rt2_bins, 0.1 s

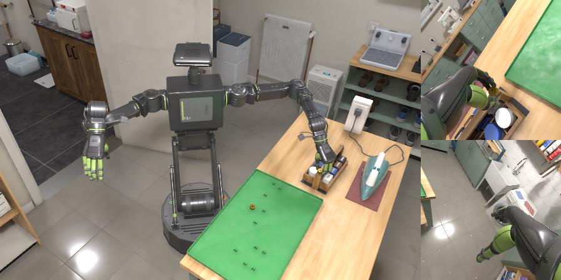R 520 -396 350, 0 0 -100, 99 -16 0, 96, tips 15 -12 123, 21 106 124, 4 106 125, -13 107 122, -28 104 102. L 427 560 129, 0 -1 -100, -94 -34 0, 18, tips 16 -31 124, 24 -65 126, 6 -63 125, -10 -41 59, -21 -40 53. Base. Camera 1485 -104 1256, -76 10 -64, 12 99 0

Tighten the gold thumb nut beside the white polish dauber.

0 128 128 128 128 128 128 0 128 128 128 128 128 128 128 128 128 128 128 128 128 128 128 128 128 128 128 126 99 248 128 128 128 128 128 128 128 128 128 128 128 128 128 128 128 128 128 128
